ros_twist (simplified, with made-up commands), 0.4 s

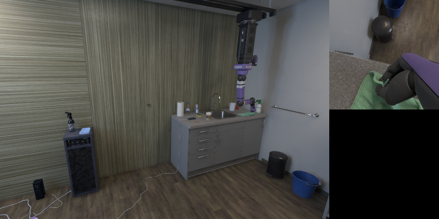R 465 113 96, 51 62 -59, -9 -64 -76, 0, tips 18 40 122, 21 54 120, 5 45 116, -12 48 115, -24 51 106. Base. Camera -1938 -1733 772, 38 89 -24, 92 -39 0

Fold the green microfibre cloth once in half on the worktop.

twist: {linear: {x: 0.055, y: 0.086, z: 0.019}, angular: {x: 0.08, y: 0.07, z: -0.45}}
gripper: {position: 0.000}
thumb: {thumb_x: 0.000, thumb_y: 0.000, thumb_z: 0.000}
index: {index_x: 0.000, index_y: 0.000, index_z: 0.000}
middle: {middle_x: 0.000, middle_y: 0.000, middle_z: 0.000}
ring: {ring_x: 0.000, ring_y: 0.000, ring_z: 0.000}
little: {little_x: 0.000, little_y: 0.000, little_z: 0.000}
cmd_vel: {linear: {x: 0.000, y: 0.000}, angular: {z: 0.000}}
